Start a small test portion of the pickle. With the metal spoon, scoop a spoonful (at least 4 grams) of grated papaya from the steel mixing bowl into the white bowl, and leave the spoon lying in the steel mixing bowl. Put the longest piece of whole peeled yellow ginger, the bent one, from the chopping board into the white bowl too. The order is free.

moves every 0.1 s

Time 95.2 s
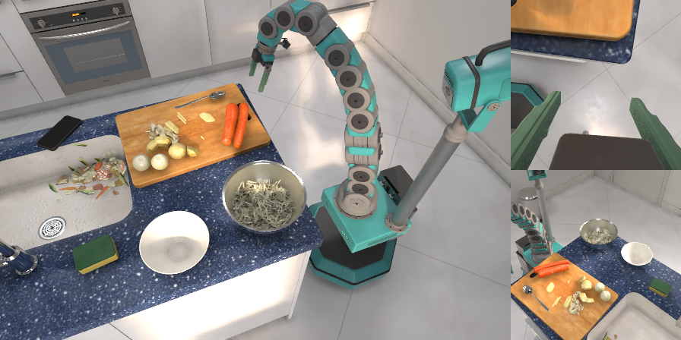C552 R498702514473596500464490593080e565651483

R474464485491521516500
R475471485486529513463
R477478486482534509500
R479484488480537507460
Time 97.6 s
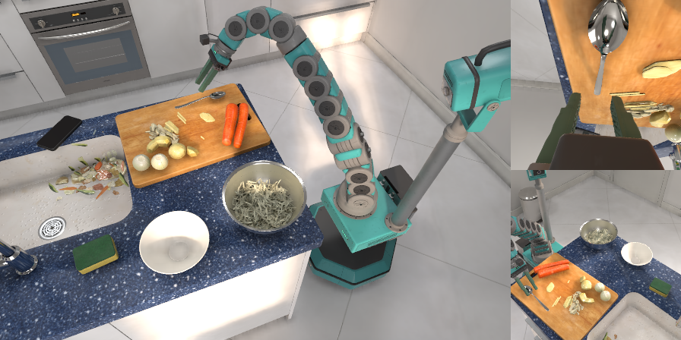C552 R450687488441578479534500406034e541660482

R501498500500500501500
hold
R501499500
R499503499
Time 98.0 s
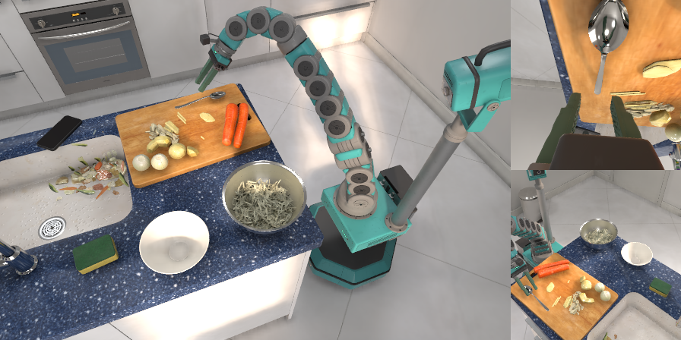C552 R450687488441578478535501406034e542659482

R498506498
R496513496
R494518494
R492519494
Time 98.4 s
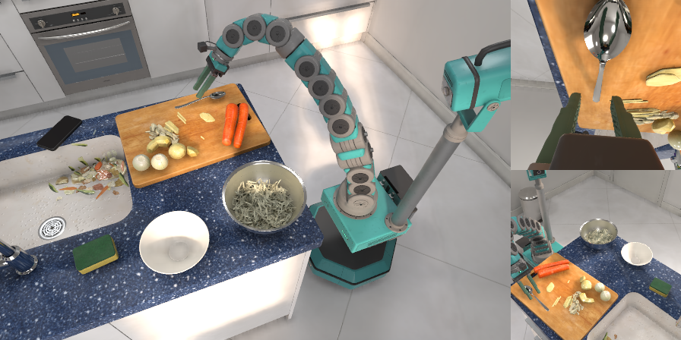C552 R447694486441578478535500406034e543660481

R492518494
R494513496
R497509497
R499505498
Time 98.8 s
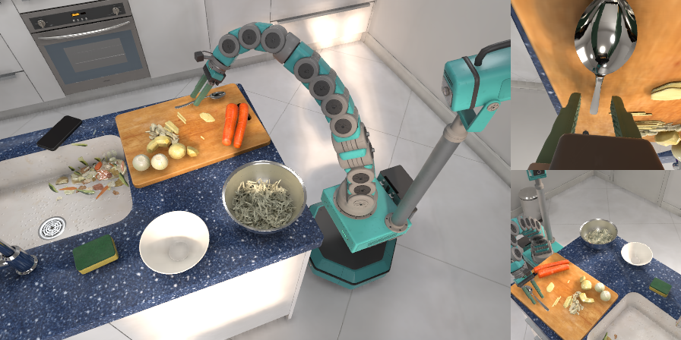C552 R445700485441578478535500406034e542661481

R499501500
R500499500
R501499500500500500497
hold
hold
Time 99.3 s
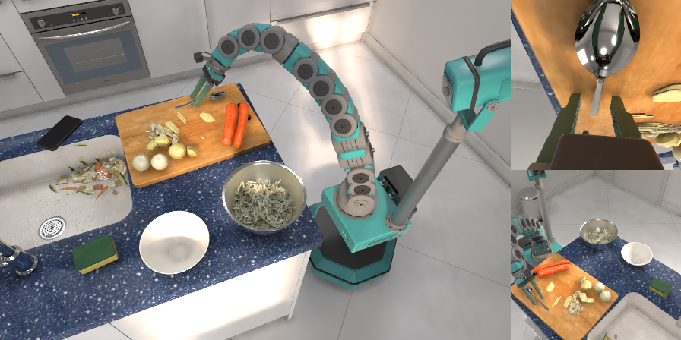C552 R444701485441578478535500406034e542661481

hold
R501498500500500500497
R501498500500500500497
hold
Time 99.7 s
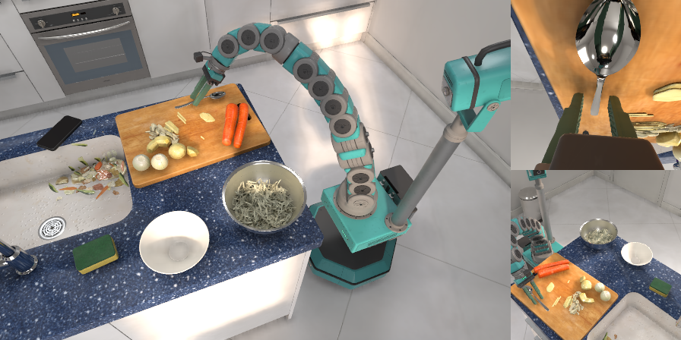C552 R444701485441578478535500406028e541661481

R501499499500500500497
hold
R501499500500500501497
hold
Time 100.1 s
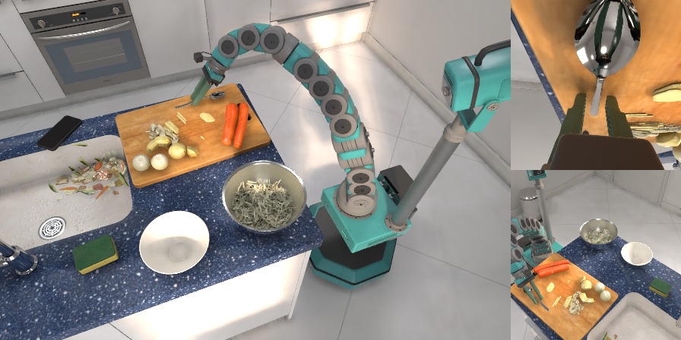C552 R444701485441578478535500406022e542661481

R502498500500500500497
hold
R501499500500500500497
hold
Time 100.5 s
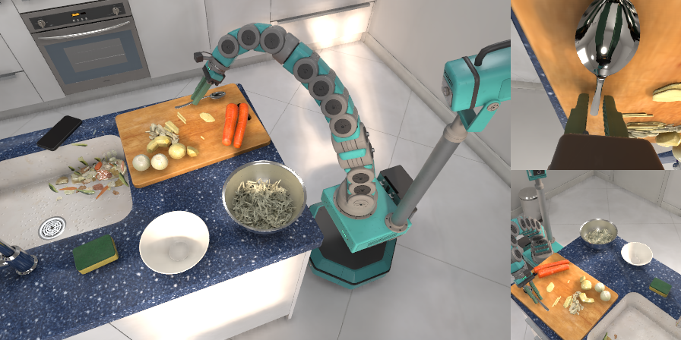C552 R444701485441578478535500406016e541661481

R501499500500500500497
hold
R501499499500500500497
hold
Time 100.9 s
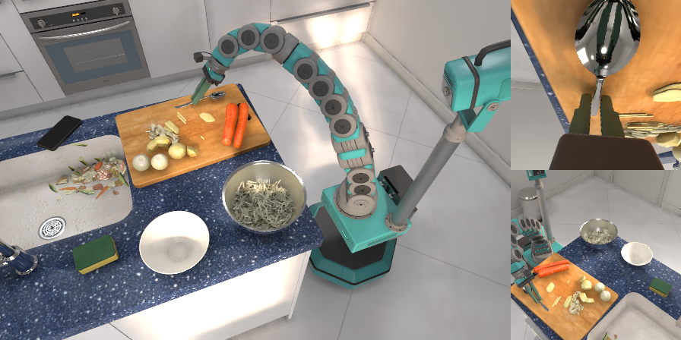C552 R444701485441578478535500406010e541661481

R501499500500500501497
hold
R502498500500500500500
hold
